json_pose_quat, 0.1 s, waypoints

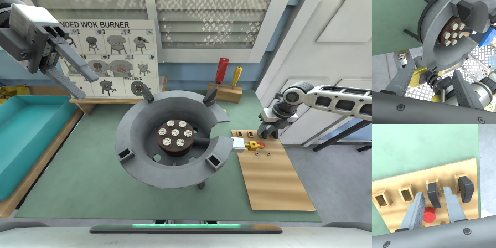R 430 -351 38, 0 0 -100, -1 -100 0, 32. L 349 225 333, -33 -59 -74, 0 -78 63, 62. Base. Head 0 52. Camera 115 0 496, 62 0 -79, 0 -100 0
{"right": {"position": [0.430, -0.351, 0.038], "rotation": [0.002, -1.000, 0.004, 0.001], "gripper": 0.032}, "left": {"position": [0.349, 0.225, 0.333], "rotation": [0.327, 0.930, -0.055, -0.159], "gripper": 0.062}, "base": [0.000, 0.000, 0.000], "head": [0.000, 0.908]}

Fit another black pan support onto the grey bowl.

{"right": {"position": [0.430, -0.351, 0.039], "rotation": [0.002, -1.000, 0.002, 0.000], "gripper": 0.000}, "left": {"position": [0.350, 0.225, 0.334]}, "head": [0.002, 0.906]}
